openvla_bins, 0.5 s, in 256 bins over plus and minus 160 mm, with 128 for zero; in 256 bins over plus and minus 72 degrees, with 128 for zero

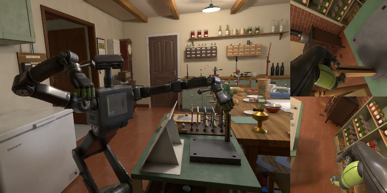R -242 33 824, 4 98 17, 71 9 -70, 22, tips 15 21 124, 15 72 125, 6 43 74, -10 40 66, -21 39 60. L 477 103 1129, 42 90 8, 15 -16 98, 8, tips 16 -31 124, 15 -65 125, 7 -44 69, -10 -41 61, -22 -40 55. Base. Camera 514, -4 -98 -17

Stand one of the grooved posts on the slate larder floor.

128 128 128 128 128 128 57 128 128 128 128 128 128 128 128 128 128 128 128 128 128 128 128 128 128 128 128 128 36 127 136 129 128 121 129 128 128 128 128 128 128 128 128 128 128 128 128
